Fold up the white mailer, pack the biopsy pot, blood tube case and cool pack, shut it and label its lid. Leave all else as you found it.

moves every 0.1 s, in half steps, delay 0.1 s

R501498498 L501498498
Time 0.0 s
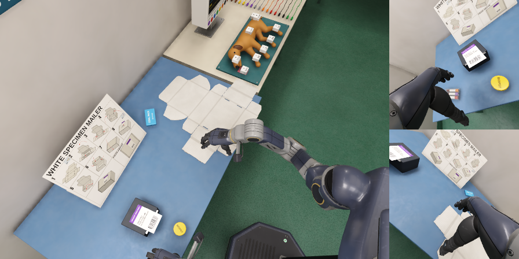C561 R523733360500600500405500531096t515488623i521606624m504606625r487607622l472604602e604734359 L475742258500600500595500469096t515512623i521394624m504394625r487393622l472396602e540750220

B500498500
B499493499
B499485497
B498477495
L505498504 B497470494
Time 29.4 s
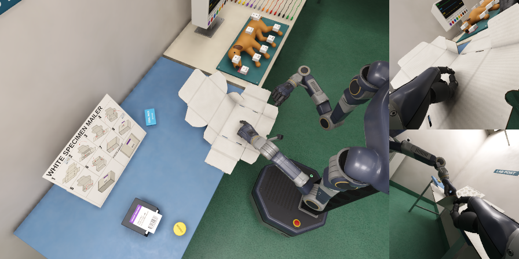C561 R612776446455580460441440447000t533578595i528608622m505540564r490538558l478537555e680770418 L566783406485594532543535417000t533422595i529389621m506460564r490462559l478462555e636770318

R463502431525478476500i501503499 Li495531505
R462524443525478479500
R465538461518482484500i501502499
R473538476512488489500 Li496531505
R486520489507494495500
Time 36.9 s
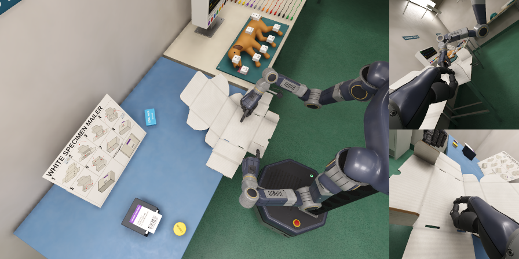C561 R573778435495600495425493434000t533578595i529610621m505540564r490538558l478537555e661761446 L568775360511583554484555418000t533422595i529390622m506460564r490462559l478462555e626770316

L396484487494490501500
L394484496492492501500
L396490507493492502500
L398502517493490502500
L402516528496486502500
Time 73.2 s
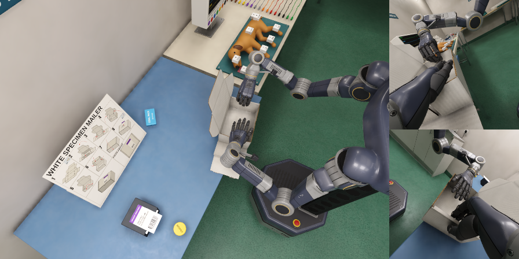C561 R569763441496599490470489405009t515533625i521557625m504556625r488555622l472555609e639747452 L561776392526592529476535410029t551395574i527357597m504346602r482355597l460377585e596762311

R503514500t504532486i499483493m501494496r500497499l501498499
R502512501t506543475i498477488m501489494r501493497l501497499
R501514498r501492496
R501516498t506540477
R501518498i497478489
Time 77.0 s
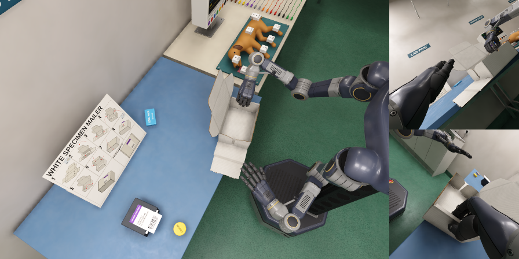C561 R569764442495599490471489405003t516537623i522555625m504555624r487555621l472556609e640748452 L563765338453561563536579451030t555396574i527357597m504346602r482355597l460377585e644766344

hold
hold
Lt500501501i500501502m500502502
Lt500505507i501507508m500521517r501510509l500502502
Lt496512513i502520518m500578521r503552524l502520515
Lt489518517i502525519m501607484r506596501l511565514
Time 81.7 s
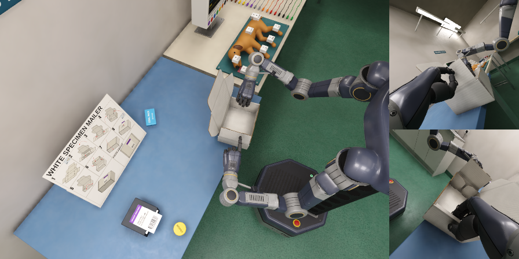C561 R569764441496599490471489405003t516537623i522555625m504555624r487555621l472555609e640748452 L547757370512562578491579439000t532422595i529388621m505460564r491463559l478462554e607766308

hold
L502500501500500500500i500503501
Lt500507508i499504501m500501504r500500501
Lt497528524i496505502m500500522r500503513l501503505
Lt491556531i494505503m499474552r498491544l501502528
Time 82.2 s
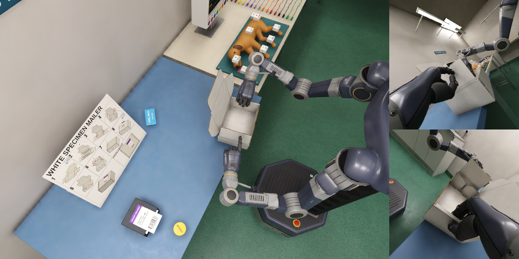C561 R569764441495599490471489405003t516537623i522555625m504555624r487555621l472555609e640748452 L547756370512561578491579439000t532425599i528390622m505461567r491463560l478462554e607766308

Lt485577520i495506503m499441554r497453561l498479550
Lt487557508m499443536r496436547l492440544
Lt491537497i497501500m500463509r497446519l493437521
Lt496517496m500482500r501475501l497455497
Lm500489499r501486498l500485495
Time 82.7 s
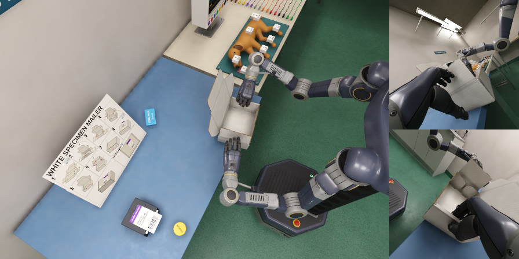C561 R569764441495599490471489405003t516537623i522555625m504555624r487555621l472555609e640748452 L547757370512561578491579439092t517506625i522395624m504403626r486404624l472408608e607766308

Lt499504499r501491498l501493497
Ll500496498
hold
L500500503t500494501i500510501m500506500r500505500l500505502
L504496511503504500500t500488501i500516501m500513500r500512500l500509505
L506492518503508500500t500485501i500515501m500513500r500512500l500507504
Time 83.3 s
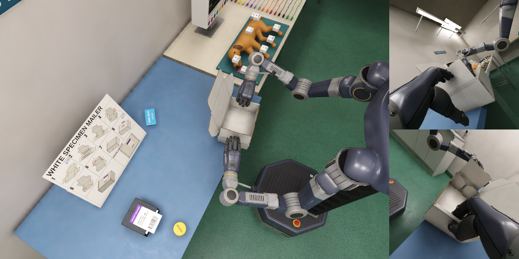C561 R569764441495599490471489405003t516537623i522555625m504555624r487555621l472555609e640748452 L547757370512561578491579439096t515511623i521397624m504395625r487395622l472398603e607766308

L505494519503508500500t500487500i501513500m500512500r500511500l500505502
L505498519506506499500t500487500i501513500m500512500r500512500l501509503
L503498518506506499500t500487500i500512500m500512500r500512500l500512502
L502500520504506498500t500487500i500505500m500512500r500512500l500511500
L502500520503506500500t500496500i500504500m500506500r500510500
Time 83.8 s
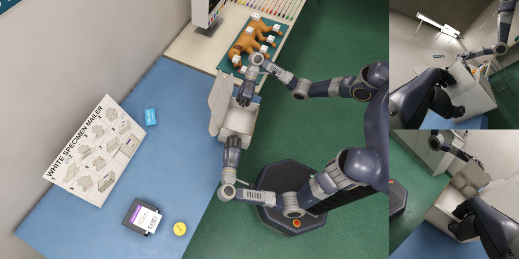C561 R569764441495599490471489405003t516537623i522555625m504555624r487555621l472555609e640748452 L548755376518557580487582444052t515487624i521423625m504418625r488417622l473416610e604765309

L502500520503506500500t500498500m500505500r500505500l500501499
L502500520503506500500t500498500m500504500r500503500l500502500
L502500523503504500500t500494500i500503500m500501500
L502500523501504498500t501482497i499509499m500504499
L502502523500506500500t502474493i499513497m500507498r500501500
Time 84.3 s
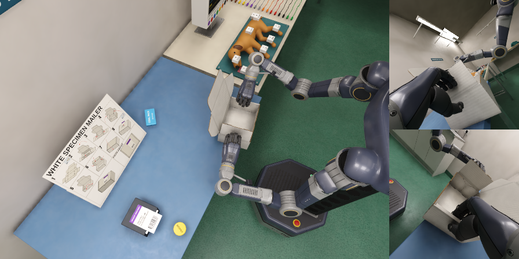C561 R569764441496599490471489405003t516537623i522555625m504555624r487555621l472555609e640748452 L549755380522555580485583447041t515481624i521427625m504425625r488424622l473422609e602764310

L501502524500506500500t499504500i500496500m500501500
L503504525497506500500i501489502m499497502
L504504527486506504500i501485503m499494503
L504504527477504509500i501487502m499496502
L507506524470502512500i500492501m500496501e480490489
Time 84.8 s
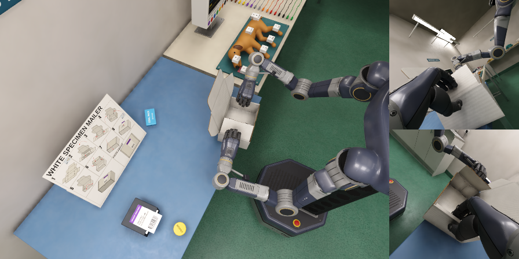C561 R568764441496599490471489405003t516537623i522555625m504555624r487555621l472555609e640748452 L549755386526558577481581445037t515479624i521427625m504427625r488425622l473423609e598763311

L508508519466500511500i500501500e480488486
L506508515464500512500i500505499
L504508511463500514500t501498500i500502499m500500501r500503500l500504500
L504508508464500512500t501492499i499502499m500503499
L504508508464500512500r500499500l500499500
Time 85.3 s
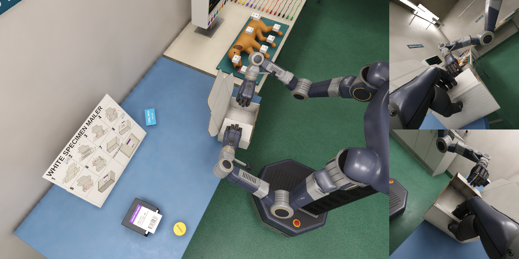C561 R569764441496599490471489405003t516537623i522555625m504555624r487555621l472555609e640748452 L550758389519582555473558423041t515480624i521424625m504424625r488426622l473423609e591759309

L504508508464500512500m500504499r500502500l500501500
L504508508464500512500l500502500
L502514510463500514500i500501500
L504518511463500514500
L504520511463500511500t500498500r500501500l500501500
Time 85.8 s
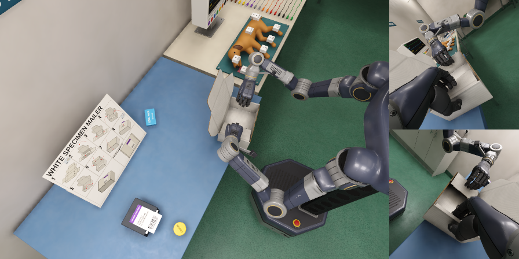C561 R569764441495599490471489405003t516537623i522555625m504555624r487555621l472555609e640748452 L550760390508597523468525409035t515476623i520425625m504427625r488429622l473427609e583753309

L505524509463500511500t500500501i500499501e464470512
L504526508464500512500m500500501
L502528507464500512500t501500500i501498500
L502528507461500512500
L502524504467500512500
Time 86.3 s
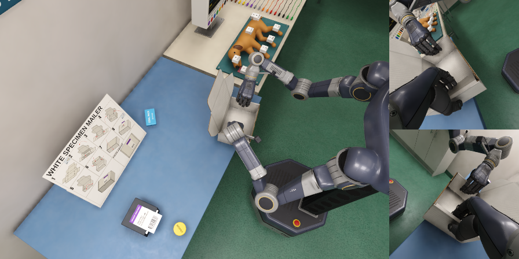C561 R569764441495599490471489405003t516537623i522555625m504555624r487555621l472555609e640748452 L551766391496599489467488406037t515478624i521424626m504427625r488430622l473428609e573745313

L502514501482500506500t499500500
hold
hold
L500502497503500500500t500495499i500501500
L499504494504500498500t501493499i499503500m500502500
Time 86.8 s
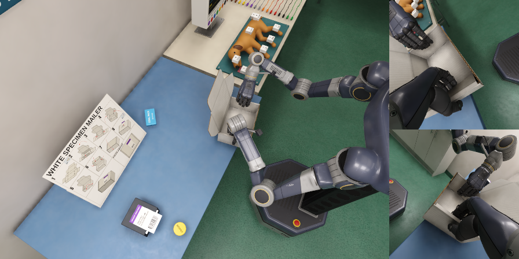C561 R569764441495599490471489405003t516537623i522555625m504555624r487555621l472555609e640748452 L551769391491596474468472409039t515479624i521423625m504427625r488430622l473428609e570742317

L498504493504500498500
L498504493504500498500m500504499r500502499l500501500
L498504493507500498500t500496500i500503500m500505499l500502500
L498504493510500498500t500496500
L496502492511500496500t500495500i500503500r500501500l500502500
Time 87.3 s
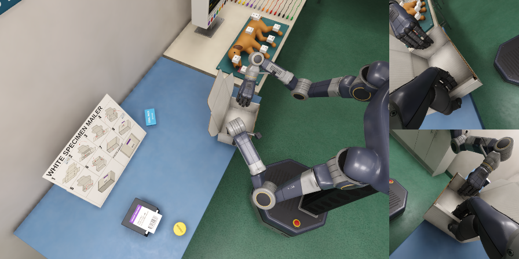C561 R569764441495599490471489405003t516537623i522555625m504555624r487555621l472555609e640748452 L550770389493598480468478408029t515472623i521427625m504429625r488431621l472429609e573745313

L496504492511500496500t500495499i500503500m500504500l500502500
L496504489512498495500m501506499l500502500
L496504489512498495500i500504499l500502500
L496504489514500496500t501496499i500505499m500507498r500502500
L496504489514500496500t501496499i500506499m500508498r500503499
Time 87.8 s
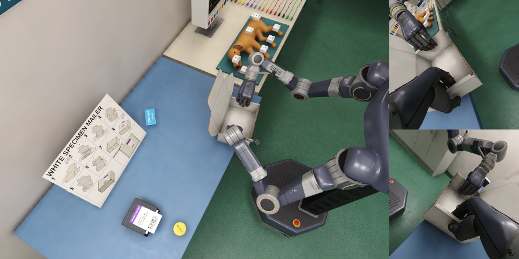C561 R569764441495599490471489405003t516537623i522555625m504555624r487555621l472555609e640748452 L550771388497599491467490406025t515468623i521428625m504429626r488430621l472432609e576748311

L496502489514498493500t501495499l500501500
L495502491512498495500t501495499i500507499m501509498r500504499
L496500492507500498500t500494498i500508498
L496500492t500494498m500510497
Lt500492498i500510498m500511497l500501500
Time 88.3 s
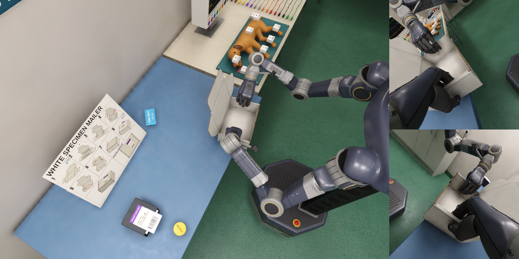C561 R569764441495599490471489405003t516537623i522555625m504555624r487555621l472555609e640748452 L550771388501600503467503406022t516466622i521429625m504429626r487430621l472433609e581752309

L497500495500498500500t501492498r501505499
L500500500500500500500t501491497i500511497m501512496
Lt501489496
L500500497t501487495i500511497l500501500
Lt501485495m500511496r500504499
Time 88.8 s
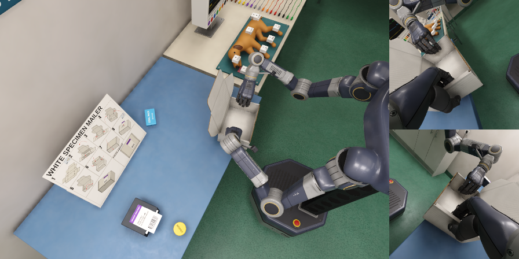C561 R568764441495599490471489405003t516537623i522555625m504555624r487555621l472555609e640748452 L550771388501600503466503406021t516466623i521431625m504431626r488431621l472433609e581752309

L500500500500500500500t501485495
Lt501484494i499511497m500511496r500504499
Lt502483494r500504499
Lt502481493i499510497l500501500
hold
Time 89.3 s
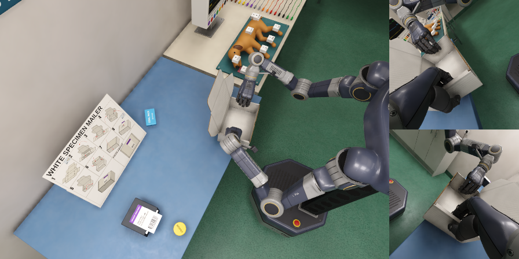C561 R568764441495599490471489405003t516537623i522555625m504555624r487555621l472555609e640748452 L550771387501600503466503406016t516465622i521434624m504434625r488434621l472434609e581752309

Lt501492497i500504499m500504498r500501500
Lt500501500i500499500m500499500r500499500l500499500
Lt500502500i500498500m500498500r500498500l500498500
hold
hold
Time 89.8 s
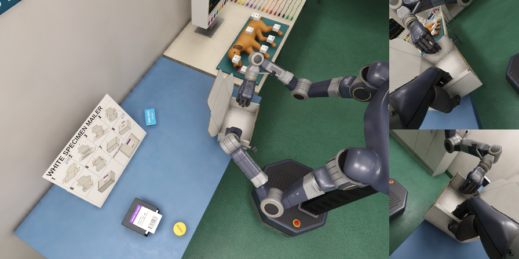C561 R568764441495599490471489405003t516537623i522555625m504555624r487555621l472555609e640748452 L549771387501600503466503406018t515466622i520434624m504434625r488434621l472434609e581752309

Li500502500
L502500501494498501500i500503500
L500500503486498504500
L500498503482500506500
L502498507481500508500
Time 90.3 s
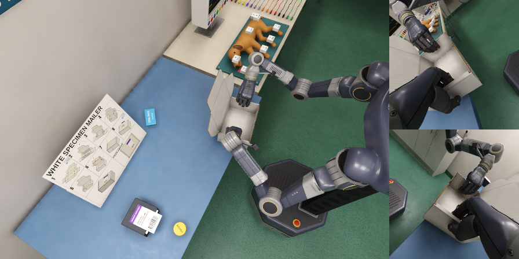C561 R568764441495599490471489405003t516537623i522555625m504555624r487555621l472555609e640748452 L549771388499600496467496406018t515467622i520435624m504433625r488433621l472433609e579750309

L504498508479500506500
L504498511479500506500t500498500
L504498511481500508500i500501500
L505498509482500506500t501496499
L504498508489500504500t501494498
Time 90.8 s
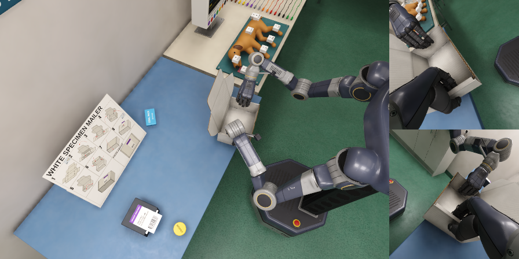C561 R568764441495599490471489405003t516537623i522555625m504555624r487555621l472555609e640748452 L550770389492597478468476408021t515470623i520436624m504433625r488433621l472433609e573745314

L502498507496500502500
Lt501492498
hold
Lt500495499i501496501r500499501l500501500
L502500501507500498500t500502501i501501502m500504501r500503501l500505500
L500500497515500494500t500503501i500501501
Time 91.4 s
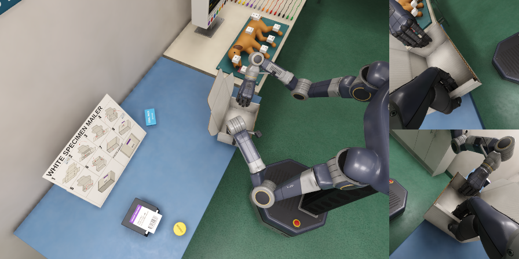C561 R568764441495599490471489405003t516537623i522555625m504555624r487555621l473555609e640748452 L550770389491596474469472409022t515470623i521435624m504433625r488433621l472433609e571743316

L499502494518500494500i500504500m500505500r500505500l500506500
L498502490514500496500t501490498i500506498m501503498r500506500l500502500
L498502490514500496500t502473491i499514495m501507497
L496502492514500496500t504461481i499521491m501511495r500506498
L495502491514500496500t505461479i499523490m500512495r501508497
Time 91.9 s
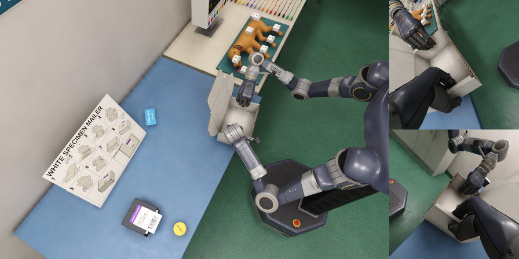C561 R568764441495599490471489405003t516537623i522555625m504555624r487555621l472555609e640748452 L550771388496599489467488406015t515466623i521438625m504437625r487438622l472439609e577749311

L498502493515500494500t505465481i499523491m500512495r501508497l500501500
L501502498515500494500t505469483r501505498
L501500498515500494500i498521491m501510496l501502500
L501498498511500496500t505468483i498521490m501510496l501502500
Li499522490l501503499
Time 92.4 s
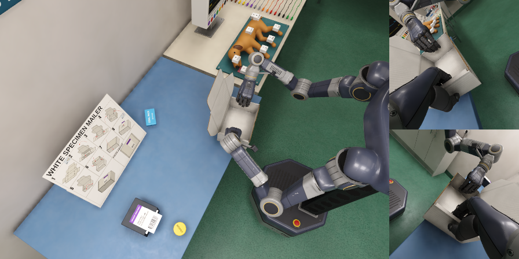C561 R568764441495599490471489405003t516537623i522555625m504555624r487555621l472555609e640748452 L549771387501600503467503406003t515460621i519442624m504441624r488441621l472440610e581752309

hold
hold
hold
L501502498508500496500t504475487i498517492m500509496
L501502498519500492500t503480491i498514494m500507497r500504499
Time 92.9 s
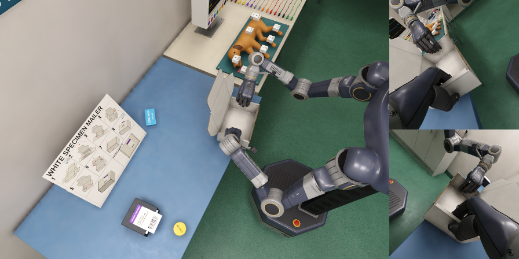C561 R568764441495599490471489405003t516537623i522555625m504555624r487555621l473555609e640748452 L549771387501600504467504406003t516460622i522442625m505441624r488441621l473440609e581752309

L501502496525498492500t502484493i499512495m500506497r500503499l500502500
L500504497525498492500t502487495m500505498e527518489
L500506497525498492500t502489496i499511496m500504498
L500506497525498492500t502491497i499510496l501504499
L500512497521498494500t502491498i499508497m500503499
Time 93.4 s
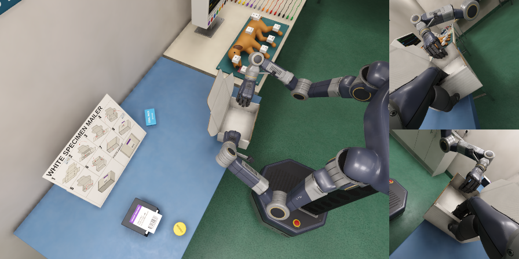C561 R568764441495599490471489405003t516537623i522555625m504555624r487555621l472555609e640748452 L549771387510596528467529410005t515462622i521443624m504442624r488441621l472438610e588757307

L500522497518496494500i500507497m500501499r500502499l501504499
L498530496512496495500t502489497i500505498r500501500l501503499
L499536494t501486496l501502500
R503520500 L499536494l501502500
R503522500 Lt501487496l501502500
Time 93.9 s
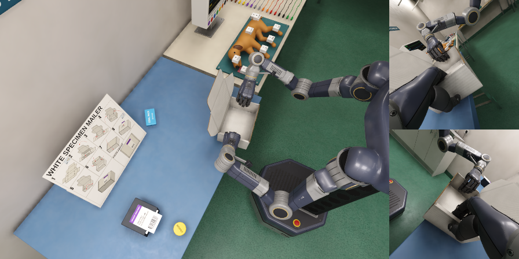C561 R569764441495599490471489405003t516537623i522555625m504555624r487555621l472555609e640747452 L549772387511593534467536413006t516464623i521443624m504442623r488442621l471435609e590758307

hold
Ll501503499
L500532497l501502500
R503516500 L498524499
R500512500 L499516502
R500506500 L500510503
R500502500 L499504504
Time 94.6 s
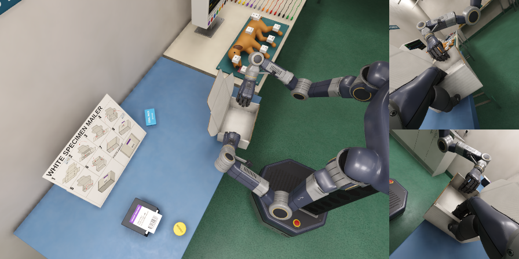C561 R568764441496599490471489405003t516537623i522555625m504555624r487555621l472555609e639747452 L549772387511594533468535412006t516464623i521443624m504442624r488442621l472432610e590758307

R499502504498504499500 L492504509504500495500
R495502509500508500500 L482506516505504497500i499504499
R490502515500512500500 L471506526505508497500t501487496
R488502521500514500500 L461506535504510495500
R487504523500516500500 L455508539504512495500
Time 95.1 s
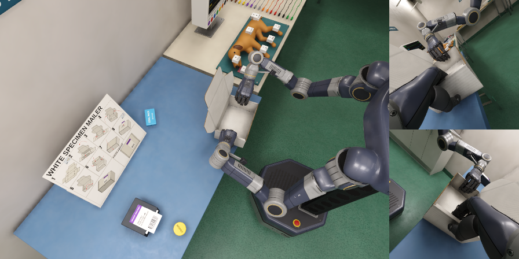C561 R567764444496599490465490407003t516537623i522555625m504555624r487555621l472555609e639747452 L544772391514593533463536414007t516465623i521443624m504442623r488442621l472433610e585755309

R485504521500516500500 L457508537504512498500
R489504517500514500500 L466510529504510498500
R493504512500510500500 L478508521504506495500
L490508512
hold
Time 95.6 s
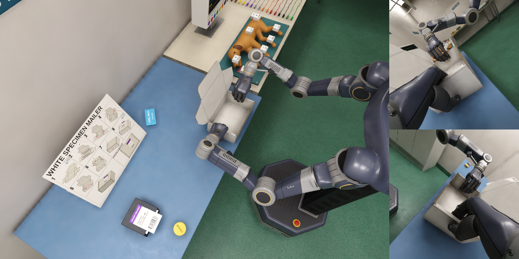C561 R564764449495599491456490411003t516537623i522555625m504555624r487555621l473555609e639746454 L535772399518593531454536419007t516465623i521443624m504442623r488442621l472433610e572744319

hold
R500500500500500500500 L500500500500500500500
Ll499502500
hold
Rr501495498l500498500
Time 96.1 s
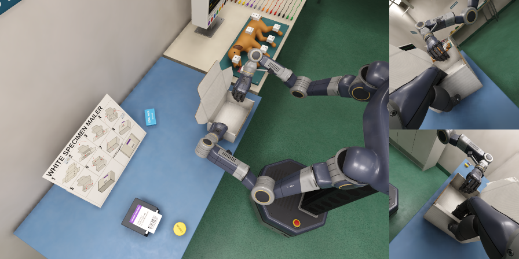C561 R563764449495599491456490411003t516537623i522555625m504555624r487554621l473555609e639746454 L535772399517594530453534419007t516464623i521443624m504442624r488442621l472434610e571744319

hold
R501498498500500500500 L503498500500500500500
hold
hold
R503500500 Li500505498l500502500
Rt503531485i498483492m501492496r500496498 Lt501490497i500504499
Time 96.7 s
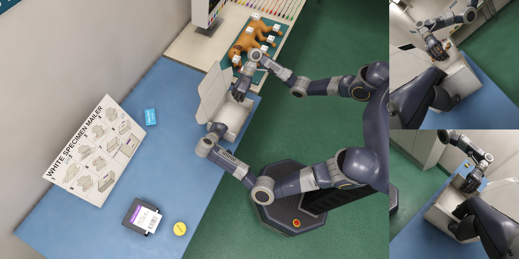C561 R563763449495599491456490411003t516537623i522555625m504555624r488555621l472555609e639745454 L535772399516594529453533419007t516464623i521443624m504442624r488442621l471434610e571744319

Rt501511496i499494498m500497499r500499500l500499500 Lt500497499i500501500r500501500l500501500
Rt500499500i500501500m500501500r500501500l500501500 Lt500501500i500499500m500499500r500499500l500499500
Rt500498500i501502500m500502500r500502500l500502500 L501500498t500502500i500498500m500497500r500497500l500497500
Rt500498500i501503500m500503500r500504500l500503500 Lt500503500i500496500m500496500r500496500l500496500
Rt500497500i500504500m500504500r500505500l500505500 Lt500504500i500496500m500495500r500495500l500496500
Rt500488500i500513499m500512500r500513500l499514500 Lt500514500i500485500m500487501r500489500l499493500
